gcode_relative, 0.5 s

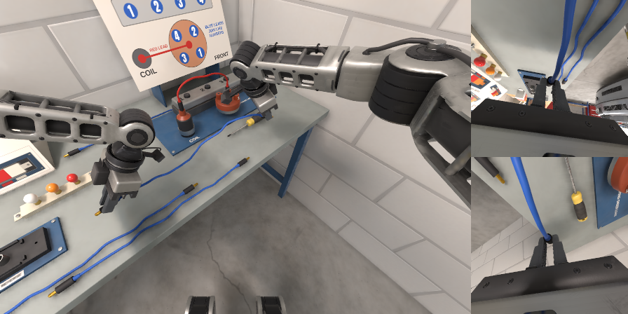R 597 -99 931, 29 -35 -89, 91 39 14, 13. L 309 296 896, -37 51 -77, -80 -59 -1, 13. Base. Head 0 50. Camera 117 0 1298, 64 0 -77, 0 -100 0

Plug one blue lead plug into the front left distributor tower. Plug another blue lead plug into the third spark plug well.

T1 G91 G1 X10.5 Y-8.8 Z17.9 A11.5 B-0.3 C-10.9 S0.0
T2 G91 G1 X35.8 Y-74.4 Z40.3 A-11.7 B-13.6 C9.1 S0.0
